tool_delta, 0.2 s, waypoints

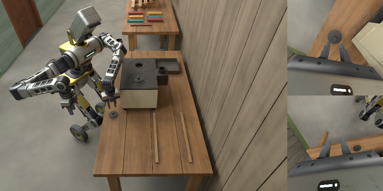R -421 867 812, -1 100 0, 0 0 100, 31. L -216 972 951, 0 100 0, 92 0 39, 30. Base. Camera 1065, 0 68 73, 100 1 0

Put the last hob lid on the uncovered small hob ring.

R500500500 L500500528500500500500 B500500500
